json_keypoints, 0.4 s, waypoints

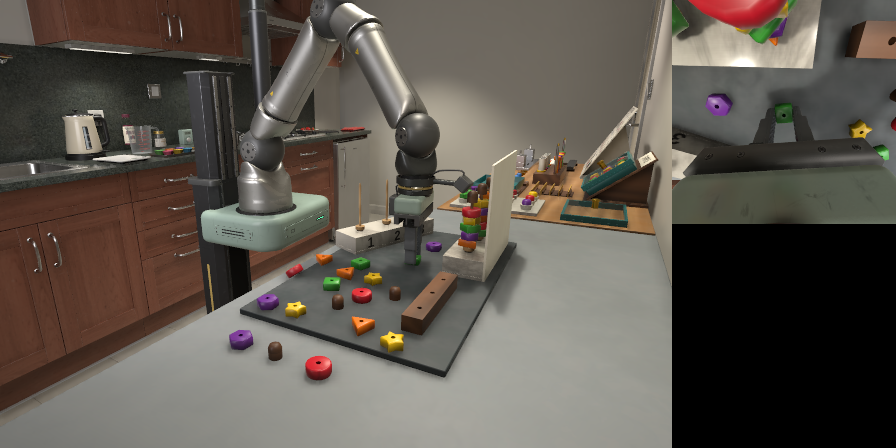R 515 -159 27, 0 0 -100, 8 -100 0, 24. Base. Camera 761 -892 314, -47 84 -28, 87 49 -2
{"arm": {"points": [515.5, -159.2, 147.5, 513.4, -136.9, 27.5, 517.1, -181.0, 27.4]}, "base": [0.0, 0.0, 0.000]}

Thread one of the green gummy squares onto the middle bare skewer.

{"arm": {"points": [491.9, -136.9, 217.5, 490.2, -117.1, 97.4, 493.6, -158.1, 97.6]}, "base": [0.0, 0.3, 0.000]}
